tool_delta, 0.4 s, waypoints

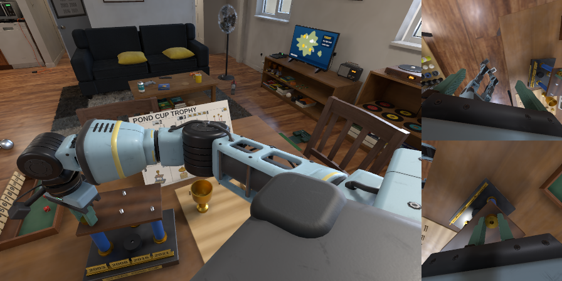R -316 469 300, 0 100 0, -94 0 33, 26. L -351 216 -110, -1 100 -1, 7 1 100, 110. Base. Head -46 37. Camera 1415, 0 60 80, 100 0 0

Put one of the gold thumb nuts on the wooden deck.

R500500501500500601474 L500500500 B500500500
